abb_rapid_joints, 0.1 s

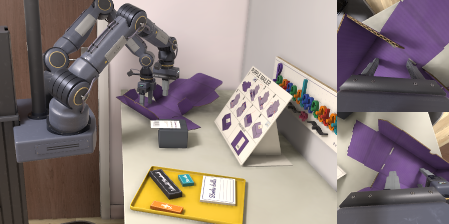R joints -32 58 -2 69 -17 64 -7, 524 61 964, 1 1 -100, -73 68 0, 0. L joints 7 45 8 98 -39 44 -16, 487 211 865, 0 0 -100, 70 72 0, 79. Torso joints 550. Base. Camera -141 -1544 1518, 37 86 -35, 93 -38 4
T_ROB_R: MoveAbsJ [-32.0,58.0,-2.3,68.7,-17.0,64.1,-7.4], vmax, fine, tool0;
T_ROB_R: g_MoveTo 0.0;
T_ROB_L: MoveAbsJ [7.4,45.1,7.9,98.0,-39.0,43.7,-15.8], vmax, fine, tool0;
T_ROB_L: g_MoveTo 79.3;
Set_torso [549.7];
Set_base [0.0,0.0,0.0];

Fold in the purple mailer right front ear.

T_ROB_R: MoveAbsJ [-31.6,50.1,-2.6,80.4,-17.8,60.7,-7.6], vmax, fine, tool0;
T_ROB_L: MoveAbsJ [7.5,46.3,7.4,98.0,-39.6,42.4,-15.4], vmax, fine, tool0;
T_ROB_L: g_MoveTo 79.7;
Set_torso [548.8];
Set_base [0.1,0.0,0.0];
